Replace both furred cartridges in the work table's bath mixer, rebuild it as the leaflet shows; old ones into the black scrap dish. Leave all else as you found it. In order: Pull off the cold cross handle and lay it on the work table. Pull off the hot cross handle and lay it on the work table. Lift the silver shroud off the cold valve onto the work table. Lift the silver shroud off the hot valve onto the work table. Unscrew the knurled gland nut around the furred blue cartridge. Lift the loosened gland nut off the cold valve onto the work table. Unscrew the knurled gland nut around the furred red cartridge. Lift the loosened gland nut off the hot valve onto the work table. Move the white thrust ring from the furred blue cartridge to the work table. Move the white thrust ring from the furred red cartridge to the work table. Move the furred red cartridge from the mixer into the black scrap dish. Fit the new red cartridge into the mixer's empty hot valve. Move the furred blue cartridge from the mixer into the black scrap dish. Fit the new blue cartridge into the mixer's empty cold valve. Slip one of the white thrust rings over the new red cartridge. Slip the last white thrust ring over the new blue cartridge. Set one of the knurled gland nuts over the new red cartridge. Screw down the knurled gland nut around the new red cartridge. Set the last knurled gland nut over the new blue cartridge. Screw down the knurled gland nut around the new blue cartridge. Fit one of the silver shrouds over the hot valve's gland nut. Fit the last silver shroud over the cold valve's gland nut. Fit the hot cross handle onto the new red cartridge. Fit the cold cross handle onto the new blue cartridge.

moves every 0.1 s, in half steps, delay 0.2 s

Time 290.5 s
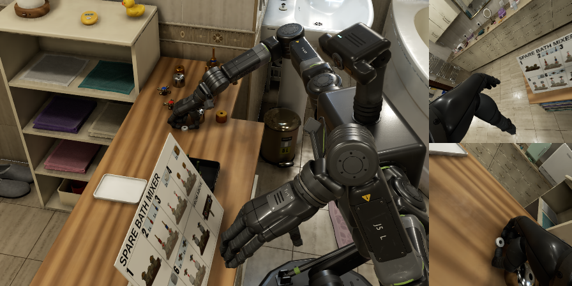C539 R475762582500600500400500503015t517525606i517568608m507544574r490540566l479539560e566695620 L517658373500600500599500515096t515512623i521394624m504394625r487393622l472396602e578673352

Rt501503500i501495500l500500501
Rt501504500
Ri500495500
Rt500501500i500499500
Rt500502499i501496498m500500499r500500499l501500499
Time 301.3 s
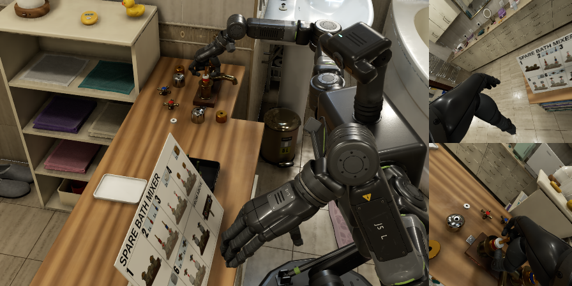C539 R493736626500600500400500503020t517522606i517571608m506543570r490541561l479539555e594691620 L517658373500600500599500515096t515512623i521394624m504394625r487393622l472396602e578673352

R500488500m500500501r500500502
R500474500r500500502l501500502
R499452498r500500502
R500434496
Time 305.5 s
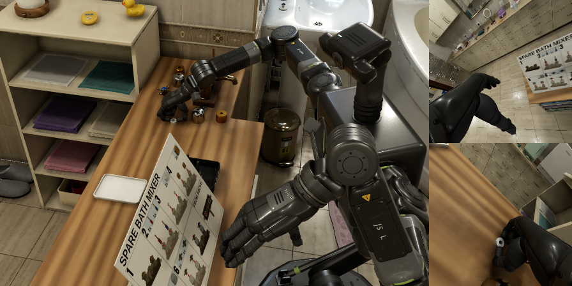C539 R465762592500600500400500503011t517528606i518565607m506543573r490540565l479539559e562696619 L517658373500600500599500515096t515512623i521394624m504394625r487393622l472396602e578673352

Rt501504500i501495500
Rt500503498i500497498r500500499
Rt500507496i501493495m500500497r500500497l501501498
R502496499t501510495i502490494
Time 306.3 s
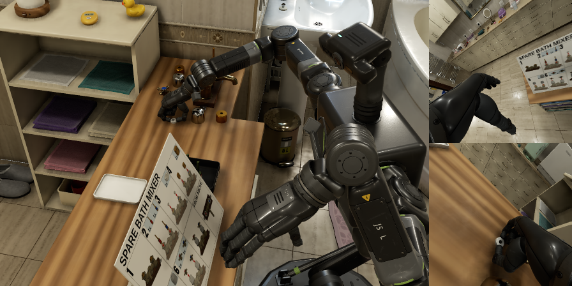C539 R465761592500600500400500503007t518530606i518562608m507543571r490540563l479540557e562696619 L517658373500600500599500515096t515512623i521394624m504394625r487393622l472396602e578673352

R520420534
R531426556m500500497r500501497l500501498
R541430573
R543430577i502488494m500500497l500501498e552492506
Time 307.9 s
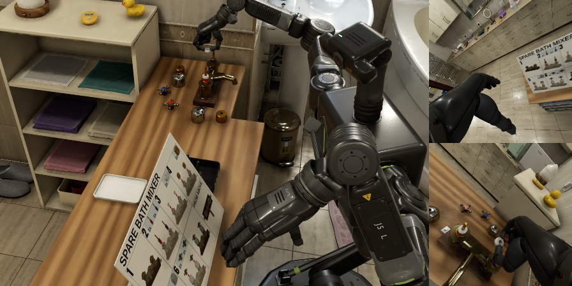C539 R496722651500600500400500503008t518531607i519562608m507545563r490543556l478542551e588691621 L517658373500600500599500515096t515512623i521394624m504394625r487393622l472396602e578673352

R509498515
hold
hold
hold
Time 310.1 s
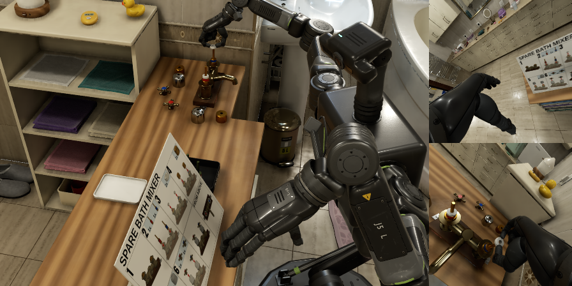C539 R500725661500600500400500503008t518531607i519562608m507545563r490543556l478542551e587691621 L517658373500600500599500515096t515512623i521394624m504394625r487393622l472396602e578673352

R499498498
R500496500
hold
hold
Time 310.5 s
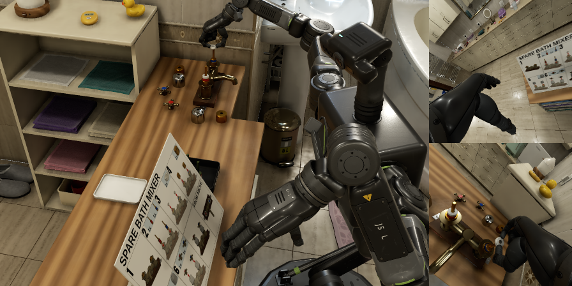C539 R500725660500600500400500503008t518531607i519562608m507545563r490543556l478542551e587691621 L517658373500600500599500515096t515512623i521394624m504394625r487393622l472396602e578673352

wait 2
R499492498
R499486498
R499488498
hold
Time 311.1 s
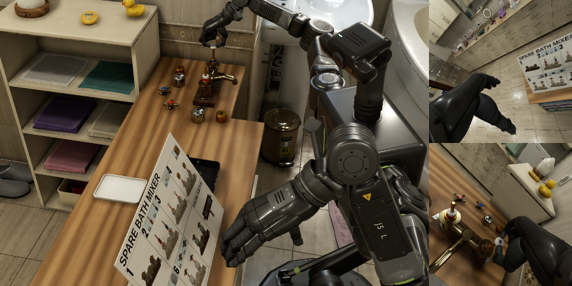C539 R500724661500600500400500503008t518531607i519562608m507545563r490543556l478542551e587691621 L517658373500600500599500515096t515512623i521394624m504394625r487393622l472396602e578673352

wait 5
R501498497
R501502497
R502506499
R502506499
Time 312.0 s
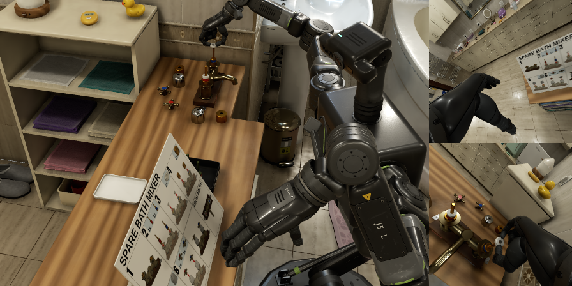C539 R500723661500600500400500503008t518531607i519562608m507545563r490543556l478542551e587691621 L517658373500600500599500515096t515512623i521394624m504394625r487393622l472396602e578673352

R501504497
R499504498
R499504498
R499498498
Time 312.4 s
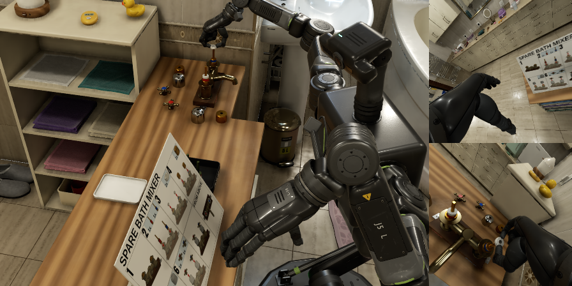C539 R500725661500600500400500503008t518531607i519562608m507545563r490543556l478542551e588691621 L517658373500600500599500515096t515512623i521394624m504394625r487393622l472396602e578673352

hold
hold
hold
hold
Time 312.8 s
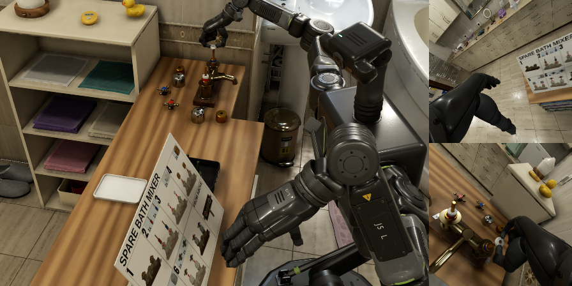C539 R500725661500600500400500503008t518531607i519562608m507545563r490543556l478542551e587691621 L517658373500600500599500515096t515512623i521394624m504394625r487393622l472396602e578673352

hold
R502492499
R502486499
R499486498
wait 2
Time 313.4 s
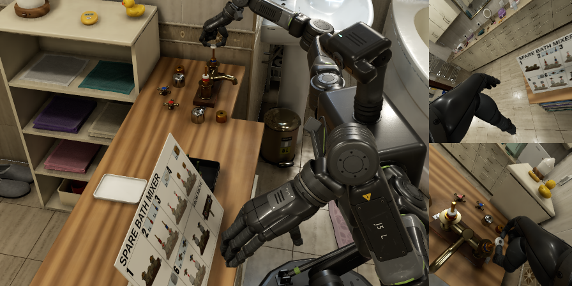C539 R500724661500600500400500503008t518531607i519562608m507545563r490543556l478542551e587691621 L517658373500600500599500515096t515512623i521394624m504394625r487393622l472396602e578673352

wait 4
R500500500
R500504500
R498506501
R497506499
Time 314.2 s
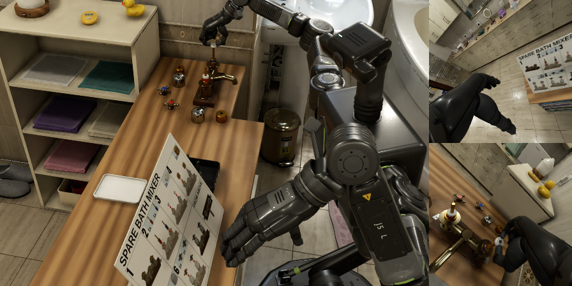C539 R500723661500600500400500503008t518531607i519562608m507545563r490543556l478542551e587691621 L517658373500600500599500515096t515512623i521394624m504394625r487393622l472396602e578673352

R499504498
R501504497
R502504499
R499498498t500510496i502488493
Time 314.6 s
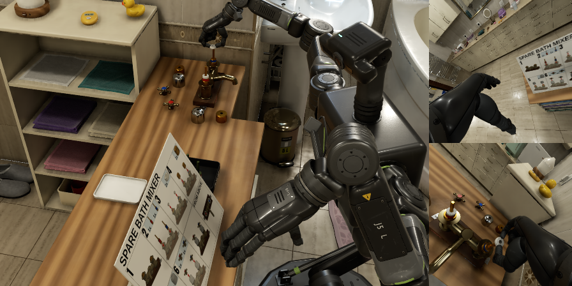C539 R500725661500600500400500503008t518531607i519562608m507545563r490543556l478542551e587691621 L517658373500600500599500515096t515512623i521394624m504394625r487393622l472396602e578673352

hold
hold
R502498499
hold
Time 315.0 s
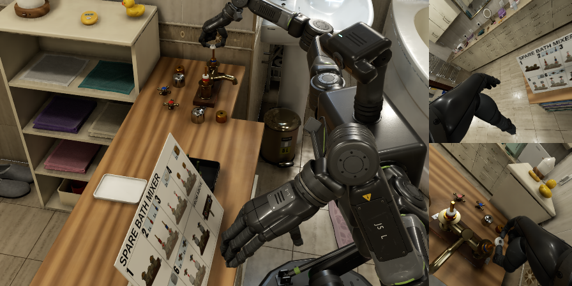C539 R500725661500600500400500503008t518531607i519562608m507545563r490543556l478542551e587691621 L517658373500600500599500515096t515512623i521394624m504394625r487393622l472396602e578673352

hold
R499492498
R499486498
R499488498
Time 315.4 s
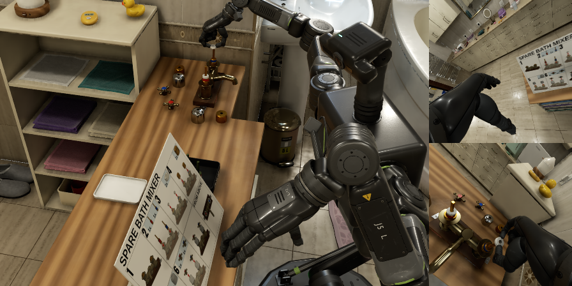C539 R500725661500600500400500503008t518531607i519562608m507545563r490543556l478542551e587691621 L517658373500600500599500515096t515512623i521394624m504394625r487393622l472396602e578673352

hold
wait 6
R500502496
R499506494
R500506496
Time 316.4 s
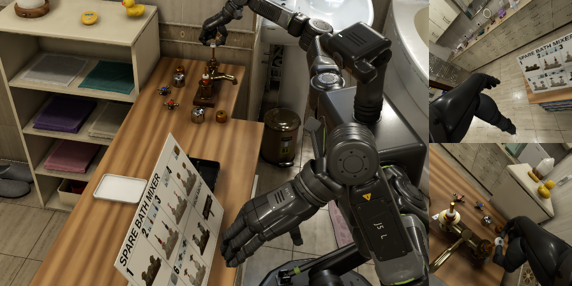C539 R500723661500600500400500503008t518531607i519562608m507545563r490543556l478542551e587691621 L517658373500600500599500515096t515512623i521394624m504394625r487393622l472396602e578673352

R501504497499500498500
R501504497
R499504498500500500500
R499508498
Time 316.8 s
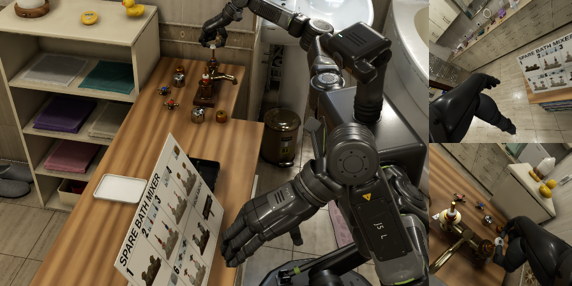C539 R500725661500600500400500503008t518531607i519562608m507545563r490543556l478542551e587691621 L517658373500600500599500515096t515512623i521394624m504394625r487393622l472396602e578673352

R499498498
hold
hold
hold
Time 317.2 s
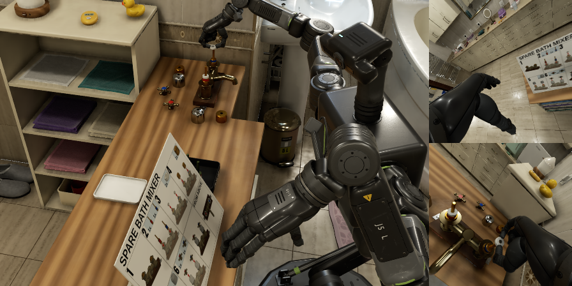C539 R500725660500600500400500503008t518531607i519562608m507545563r490543556l478542551e587691621 L517658373500600500599500515096t515512623i521394624m504394625r487393622l472396602e578673352

hold
hold
R502490499
R502484499
hold
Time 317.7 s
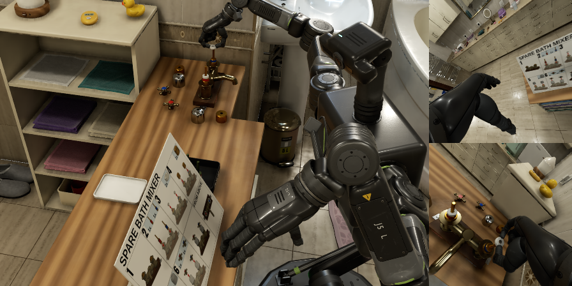C539 R500725660500600500400500503008t518531607i519562608m507545563r490543556l478542551e587691621 L517658373500600500599500515096t515512623i521394624m504394625r487393622l472396602e578673352

hold
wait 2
R499496498
hold
Rt502510496
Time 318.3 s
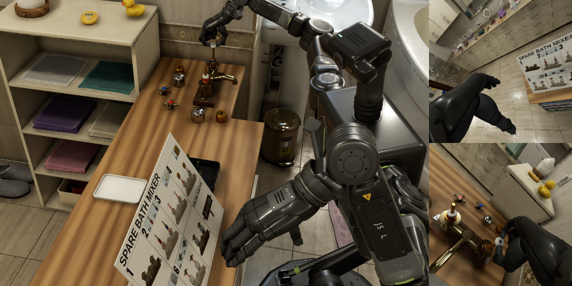C539 R500723661500600500400500503008t518531607i519562608m507545563r490543556l478542551e587691621 L517658373500600500599500515096t515512623i521394624m504394625r487393622l472396602e578673352

R499498498
hold
hold
hold
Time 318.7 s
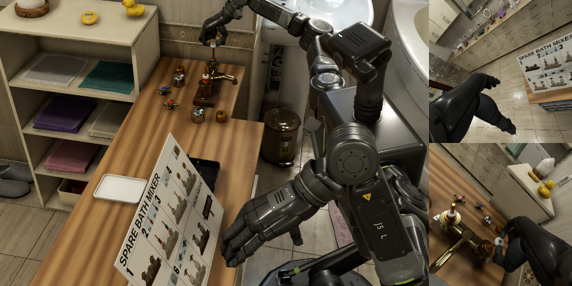C539 R500723661500600500400500503008t519530607i519562608m507545563r490543556l478542551e587691621 L517658373500600500599500515096t515512623i521394624m504394625r487393622l472396602e578673352

R502500499
R503504501
R503506501
R503506501
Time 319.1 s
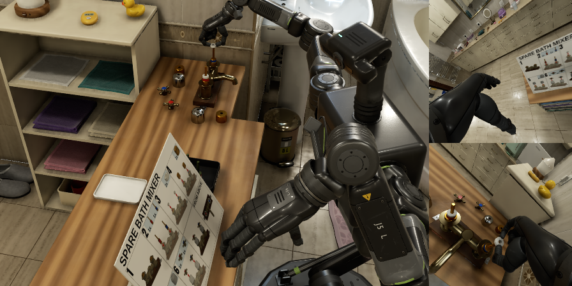C539 R500723661500600500400500503008t519530607i519562608m507545563r490543556l478542551e587691621 L517658373500600500599500515096t515512623i521394624m504394625r487393622l472396602e578673352

R502504499
R499504498
R499504498
R499506498
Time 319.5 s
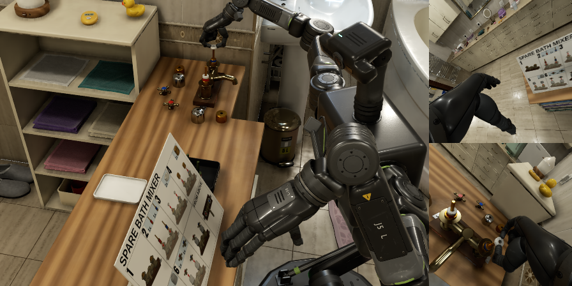C539 R500725661500600500400500503008t519530607i519562608m507545563r490543556l478542551e587691621 L517658373500600500599500515096t515512623i521394624m504394625r487393622l472396602e578673352

R501506497
R501508497
R499508498
R499510498
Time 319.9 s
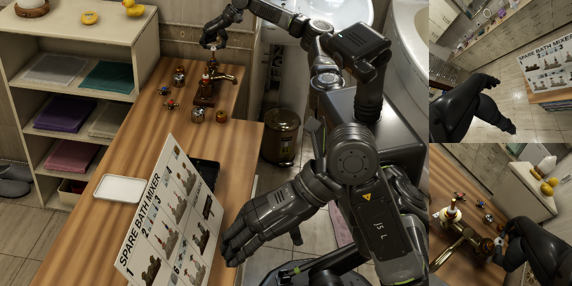C539 R500727661500600500400500503008t519530607i519562608m507545563r490543556l478542551e588691621 L517658373500600500599500515096t515512623i521394624m504394625r487393622l472396602e578673352

R499510498
R499508498
R501508497
R501508497
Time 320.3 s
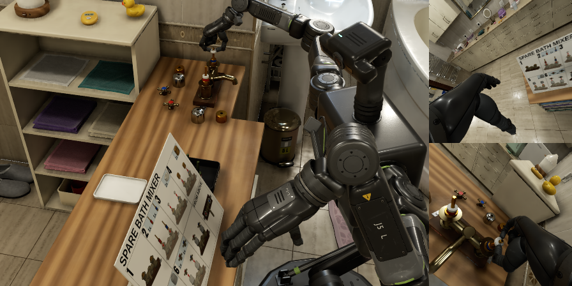C539 R500729661500600500400500503008t519530607i519562608m507545563r490543556l478542551e588691621 L517658373500600500599500515096t515512623i521394624m504394625r487393622l472396602e578673352

R499508498
R499508498
R499510498
R499510498
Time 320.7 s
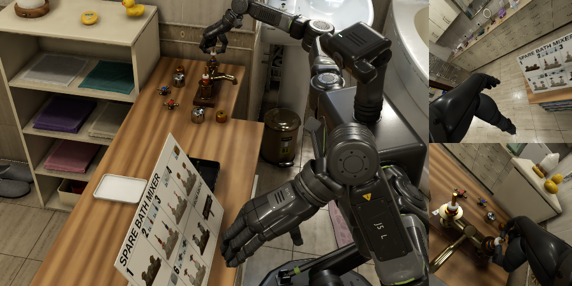C539 R500732661500600500400500503008t519530607i519562608m507545563r490543556l478542551e588691621 L517658373500600500599500515096t515512623i521394624m504394625r487393622l472396602e578673352

R499508498
R499508498
R501508497
R501508497
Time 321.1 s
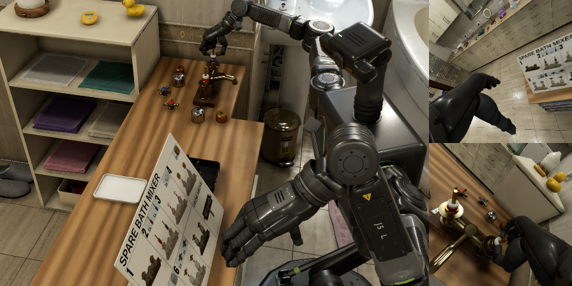C539 R500734661500600500400500503008t519530607i519562608m507545563r490543556l478542551e588691621 L517658373500600500599500515096t515512623i521394624m504394625r487393622l472396602e578673352

R499508498
R499506498
R499504498
R499504498
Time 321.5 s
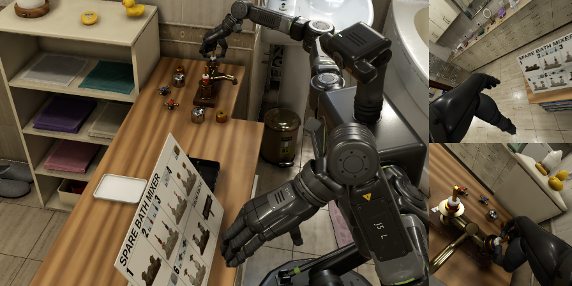C539 R500736661500600500400500503008t519530607i519562608m507545563r490543556l478542551e589691621 L517658373500600500599500515096t515512623i521394624m504394625r487393622l472396602e578673352

R499506498
R499498498
hold
hold
hold
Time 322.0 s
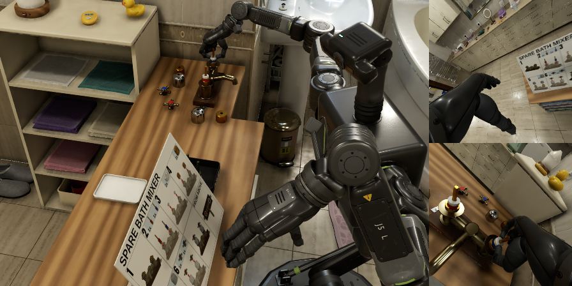C539 R500736661500600500400500503008t519530607i519562608m507545563r490543556l478542551e589691621 L517658373500600500599500515096t515512623i521394624m504394625r487393622l472396602e578673352

hold
hold
Rt500505498i500494497
Rt500500501i500499500
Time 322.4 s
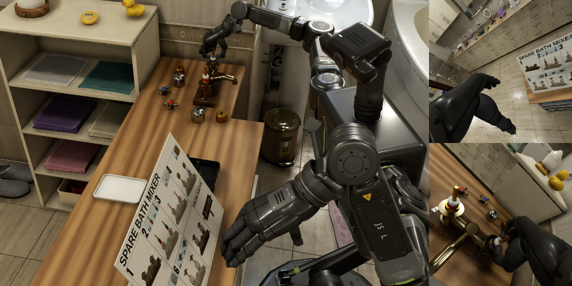C539 R500736661500600500400500503008t519530607i519562608m507545563r490543556l478542551e589691621 L517658373500600500599500515096t515512623i521394624m504394625r487393622l472396602e578673352

Rt500499500i500501500
Rt500498500i500502500
Rt500497500i500502500
Rt500497501i500503500
Rt499494500i499506499m500499504r500498504l501498502
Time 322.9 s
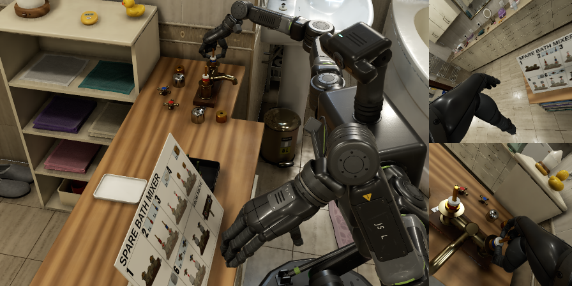C539 R500736661500600500400500503010t519529607i519563608m507545563r490543556l478542551e589691621 L517658373500600500599500515096t515512623i521394624m504394625r487393622l472396602e578673352

Rt498497499m500498507r500499503l500499503
Ri498503500m500498507r500498506l500498505
Rm500500506r500500504l500499504
Rm500501505r500500503
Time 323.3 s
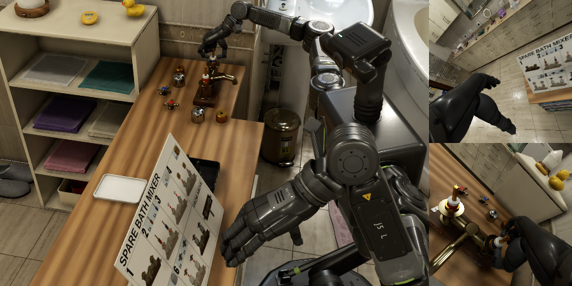C539 R500737661500600500400500503018t518523607i518569607m507544566r490541558l478541553e589691621 L517658373500600500599500515096t515512623i521394624m504394625r487393622l472396602e578673352

Rr500500502l501500502
R502492499r500500502
R502484499r500500502l500500502
R499468498r500500502
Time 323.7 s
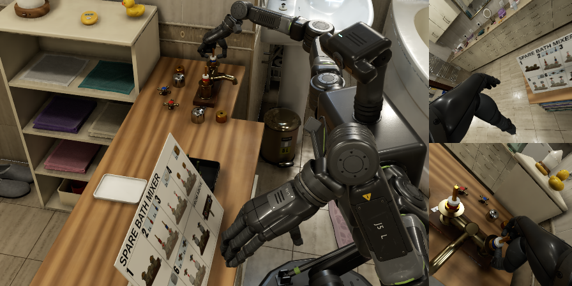C539 R500736661500600500400500503018t517524607i517570608m507544574r490541563l478539557e589691621 L517658373500600500599500515096t515512623i521394624m504394625r487393622l472396602e578673352

R499448498l500500501
R499436498r500499501
R499432498
R499440498
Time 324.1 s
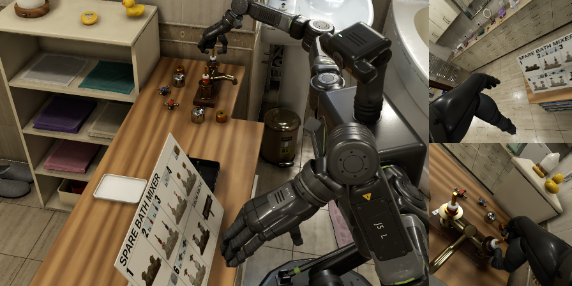C539 R500730661500600500400500503018t517524607i517570608m507544574r490541565l478539559e588691621 L517658373500600500599500515096t515512623i521394624m504394625r487393622l472396602e578673352

R501458497
R501478497
R499490498
hold
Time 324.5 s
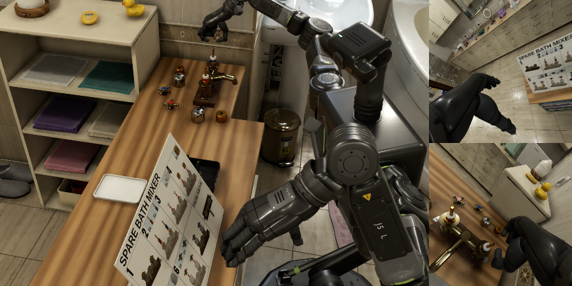C539 R500719661500600500400500504018t517524607i517570608m507544574r490540566l478539559e586690621 L517658373500600500599500515096t515512623i521394624m504394625r487393622l472396602e578673352

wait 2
Rt500500501i500501502
Rt500495508i498508510
Rt501482516i498521516
Rt501471515i499528513
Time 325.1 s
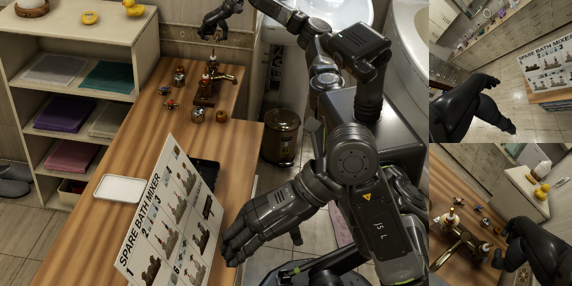C539 R500718661500600500400500503019t517524607i517570608m507544574r490540566l478539559e585690621 L517658373500600500599500515096t515512623i521394624m504394625r487393622l472396602e578673352

Rt499472507i501521505
Ri501513499
Rt497493499
Rt498497499
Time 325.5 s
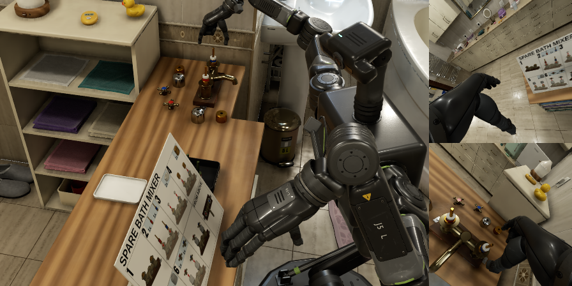C539 R500718661500600500400500503062t518496624i515600625m507544574r490540566l478539559e585690621 L517658373500600500599500515096t515512623i521394624m504394625r487393622l472396602e578673352

hold
hold
hold
hold
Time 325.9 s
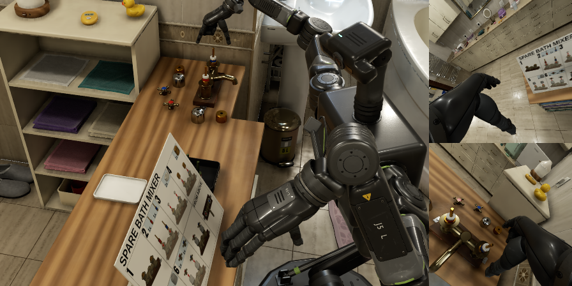C539 R500718661500600500400500503072t515488623i515606624m507544574r490540566l478539559e585690621 L517658373500600500599500515096t515512623i521394624m504394625r487393622l472396602e578673352

R502496485t500508502i499493502
R504496467t500514502i499487502
R505494441t500516501i500484501
R507494417t500512500i500489500
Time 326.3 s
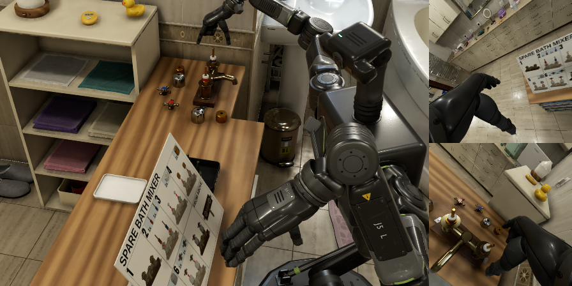C539 R500718659500600500400500503066t515492624i515601625m507544574r490540566l478539559e586690621 L517658374500600500599500515096t515512623i521394624m504394625r487393622l472396602e578673352

R510492399t500511500i500490500
R511492389t500504500i500498500e552498490
R511496386t501509500i501492500m500500499r500500499l501500499e543502491
R510506387t500504500i500497500m500500501r500500501l501500500
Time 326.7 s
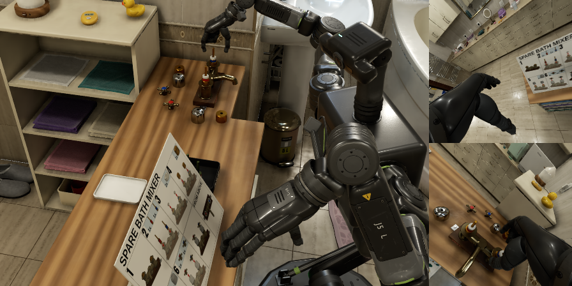C539 R502717641500600500400500504040t515509625i515585626m507544574r490540566l478539559e596688619 L517658373500600500599500515096t515512623i521394624m504394625r487393622l472396602e578673352

R509526394i500496500m500500501r500500501
R508546400t500506499i500493499m500499500r500501500
R509564409t500499500i500499500r499500500
R507572417t500498500r499500500
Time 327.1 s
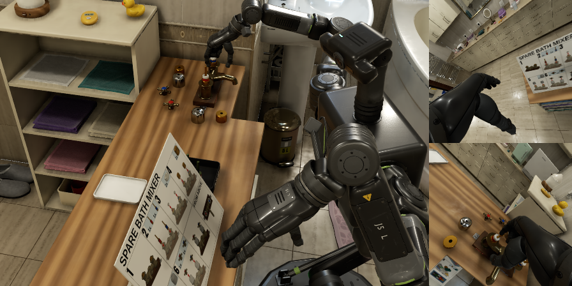C539 R505720619500600500400500504033t515514624i515580626m507544575r490540566l479539559e604687617 L517658373500600500599500515096t515512623i521394624m504394625r487393622l472396602e578673352

R507576421r500500501e508500498
R508572430500500500500t500499500m500500501e500502500
R504566449e497502502
R500558469
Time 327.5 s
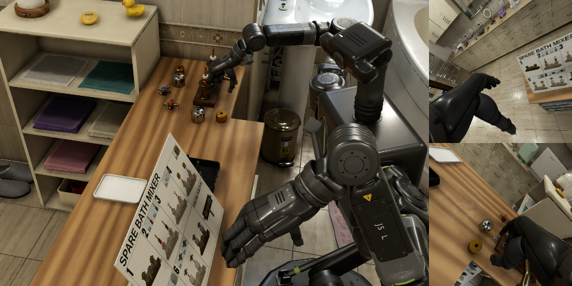C539 R507736601500600500400500503033t515513624i515580626m507543574r490540566l479539559e607686616 L517658373500600500599500515096t515512623i521394624m504394625r487393622l472396602e578673352

R500546488
R500534496r500500499
R500518500
hold
